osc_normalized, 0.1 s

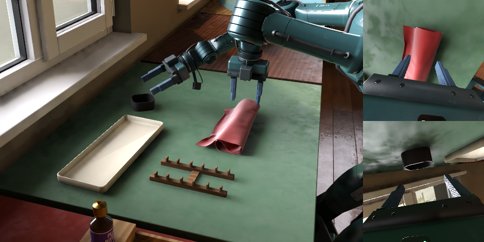R 705 -73 858, 72 55 -43, -61 80 0, 100. L 396 -71 862, 1 -7 -100, -100 1 -1, 63. Base. Camera 221 1093 1380, 27 -85 -46, -95 -32 2

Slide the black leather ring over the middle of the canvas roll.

[0.000, 0.000, 0.000, 0.000, 0.000, 0.000, -0.81, 0.000, 0.000, 0.000, 0.000, 0.000, 0.000, -0.14, 0.000, 0.000, 0.000]
